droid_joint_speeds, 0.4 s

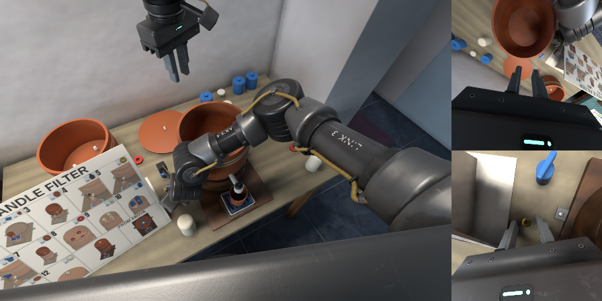R joints 71 -10 -119 88 -44 -37 -50, 408 131 21, 28 33 -90, 76 -65 0, 39. L joints 124 1 -116 84 -68 36 38, 540 40 401, 0 0 -100, -71 70 0, 22. Torso joints 735. Base. Head -7 57. Camera 120 -9 717, 54 -7 -84, -13 -99 0

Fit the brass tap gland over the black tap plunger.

[-0.01, 0.01, -0.01, -0.02, 0.04, 0.03, -0.04, 0.65, 0.00, 0.00, 0.00, -0.01, 0.00, 0.00, 0.00, 0.80, 0.000, 0.000, 0.000, 0.000, 0.00, 0.00]
